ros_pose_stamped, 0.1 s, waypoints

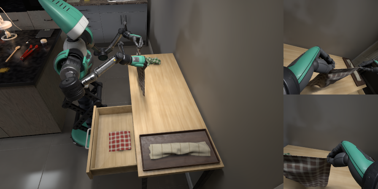R 484 -167 1190, 34 49 -80, 94 -19 29, 0, tips 14 40 125, 20 51 126, 3 47 125, -13 47 121, -27 49 109. L 485 75 1191, 7 -94 -34, -100 -6 -2, 0, tips 15 -38 125, 21 -49 125, 5 -49 127, -13 -47 122, -28 -49 110. Base. Camera 354 -1139 1863, 9 71 -70, 99 -12 0
right_pose: {position: {x: 0.4839, y: -0.1673, z: 1.1903}, orientation: {x: -0.706, y: -0.634, z: -0.308, w: 0.074}}
right_gripper: {position: 0.0000}
right_thumb: {thumb_x: 0.0142, thumb_y: 0.0403, thumb_z: 0.1250}
right_index: {index_x: 0.0199, index_y: 0.0512, index_z: 0.1258}
right_middle: {middle_x: 0.0031, middle_y: 0.0467, middle_z: 0.1252}
right_ring: {ring_x: -0.0128, ring_y: 0.0469, ring_z: 0.1211}
right_little: {little_x: -0.0272, little_y: 0.0487, little_z: 0.1088}
left_pose: {position: {x: 0.4852, y: 0.0754, z: 1.1908}, orientation: {x: 0.593, y: -0.565, z: 0.426, w: 0.385}}
left_gripper: {position: 0.0000}
left_thumb: {thumb_x: 0.0152, thumb_y: -0.0385, thumb_z: 0.1249}
left_index: {index_x: 0.0211, index_y: -0.0488, index_z: 0.1251}
left_middle: {middle_x: 0.0053, middle_y: -0.0487, middle_z: 0.1265}
left_ring: {ring_x: -0.0126, ring_y: -0.0469, ring_z: 0.1215}
left_little: {little_x: -0.0276, little_y: -0.0492, little_z: 0.1096}
base: {forward: 0.0000, left: 0.0000, turn_left: 0.000}

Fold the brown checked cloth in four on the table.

right_thumb: {thumb_x: 0.0179, thumb_y: 0.0681, thumb_z: 0.1127}
right_index: {index_x: 0.0194, index_y: 0.0345, index_z: 0.1192}
right_middle: {middle_x: 0.0047, middle_y: 0.0394, middle_z: 0.1213}
right_ring: {ring_x: -0.0128, ring_y: 0.0468, ring_z: 0.1211}
right_little: {little_x: -0.0279, little_y: 0.0495, little_z: 0.1097}
left_pose: {position: {x: 0.4842, y: 0.0755, z: 1.1914}, orientation: {x: 0.593, y: -0.565, z: 0.426, w: 0.385}}
left_thumb: {thumb_x: 0.0186, thumb_y: -0.0669, thumb_z: 0.1125}
left_index: {index_x: 0.0192, index_y: -0.0336, index_z: 0.1185}
left_middle: {middle_x: 0.0049, middle_y: -0.0401, middle_z: 0.1214}
left_ring: {ring_x: -0.0125, ring_y: -0.0470, ring_z: 0.1211}
left_little: {little_x: -0.0275, little_y: -0.0495, little_z: 0.1096}
base: {forward: -0.0002, left: 0.0000, turn_left: 0.000}
